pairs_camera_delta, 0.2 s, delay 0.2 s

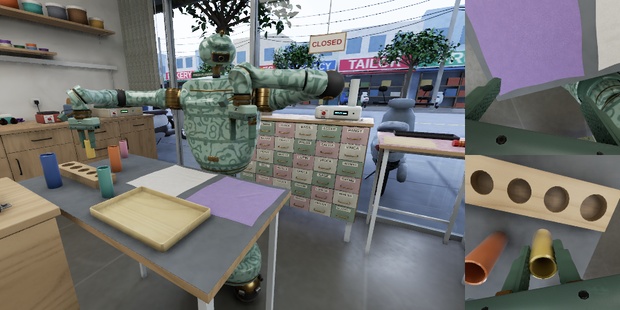R -637 -43 958, -1 96 30, -99 -4 10, 30. L 32 -53 761, 0 96 28, -50 -25 83, 110. Base. Camera 346, -1 -96 -28

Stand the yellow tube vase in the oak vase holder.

R: position x=+61 y=+22 z=-76 rotation rx=-0.3 ry=+0.0 rz=+0.1 grip=-30 | L: position x=+0 y=+0 z=+0 | base forward=+0 left=+0 turn_left=+0.0
